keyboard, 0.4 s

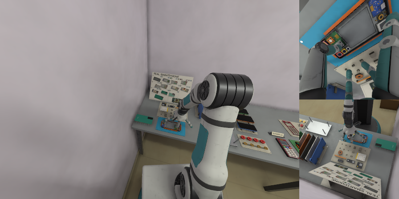R 250 743 513, 4 98 17, 26 -17 95, 73, tips 0 -44 147, 112 -37 130, 26 36 146, -26 36 146, -112 -36 129. Base. Camera 780, 0 69 73, 100 0 0

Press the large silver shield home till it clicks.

> a1 f21 s1 x1
